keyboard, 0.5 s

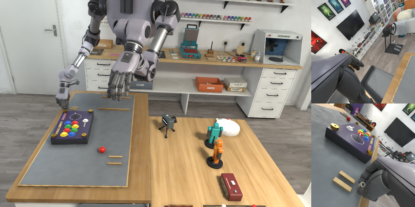R -557 816 1342, 0 100 0, 4 0 -100, 8, tips 15 35 124, 21 58 126, 5 57 125, -11 40 65, -27 38 59. L -102 361 742, 0 100 0, 40 0 92, 96, tips 15 12 123, 26 -105 124, 5 -106 125, -16 -106 122, -40 -102 103. Base. Camera 1723, 3 48 87, 100 -7 0

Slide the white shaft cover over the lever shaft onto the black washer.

R> d14 r44 s20 q1 x8 thumb 0 3 -1 index 0 -3 -1 middle 0 -2 -1 ring 0 0 -4 little 0 0 -4
